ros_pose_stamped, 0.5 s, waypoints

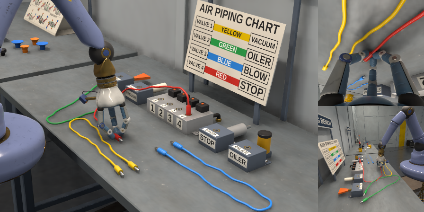R 440 74 15, 13 -19 -97, 86 51 2, 8, tips 0 -14 146, 8 9 144, -4 9 144. Base. Camera 317 -1325 714, 16 90 -40, 98 -17 1
pose: {position: {x: 0.4398, y: 0.0743, z: 0.0154}, orientation: {x: 0.495, y: 0.861, z: -0.049, w: 0.104}}
gripper: {position: 0.0076}
thumb: {thumb_x: 0.0000, thumb_y: -0.0141, thumb_z: 0.1465}
index: {index_x: 0.0079, index_y: 0.0085, index_z: 0.1444}
middle: {middle_x: -0.0038, middle_y: 0.0089, middle_z: 0.1438}
base: {forward: 0.0000, left: 0.0000, turn_left: 0.000}

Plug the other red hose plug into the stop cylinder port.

pose: {position: {x: 0.4400, y: 0.0746, z: 0.0511}, orientation: {x: 0.495, y: 0.861, z: -0.048, w: 0.103}}
gripper: {position: 0.0064}
thumb: {thumb_x: 0.0000, thumb_y: 0.0060, thumb_z: 0.1360}
index: {index_x: -0.0097, index_y: -0.0056, index_z: 0.1319}
middle: {middle_x: 0.0109, middle_y: -0.0060, middle_z: 0.1313}
base: {forward: 0.0002, left: 0.0001, turn_left: 0.000}
